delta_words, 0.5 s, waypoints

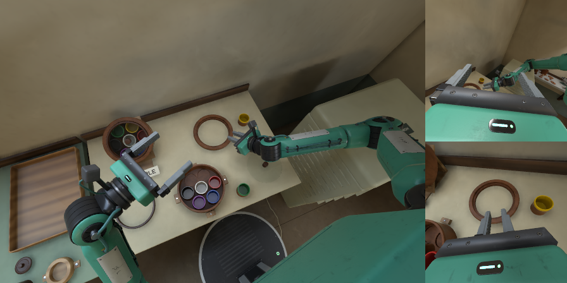R 113 768 374, -55 62 55, 70 -1 71, 23. L -89 428 167, 68 7 73, 73 -13 -67, 110. Camera 871, 3 91 41, 100 -3 0

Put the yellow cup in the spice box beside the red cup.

R right 60 down 17 away 109 cw 9 L right 0 tipaway 0
